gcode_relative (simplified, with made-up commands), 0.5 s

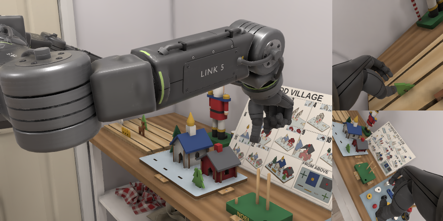R 501 -400 1047, 0 0 -100, 83 56 0, 24, tips 13 14 91, 14 65 91, 5 36 62, -9 34 55, -18 33 50. L 580 535 859, 4 1 -100, -98 -18 -4, 20, tips 13 -23 104, 20 -55 106, 5 -55 105, -8 -34 55, -18 -34 49. Base. Camera 114 -908 1280, 35 90 -27, 93 -38 -4

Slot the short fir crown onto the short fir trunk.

T1 G91 G1 X0.0 Y0.0 Z0.0 A0.0 B0.0 C0.0 S24.6
T2 G91 G1 X-0.1 Y-1.5 Z-27.1 A0.0 B0.0 C0.0 S19.9
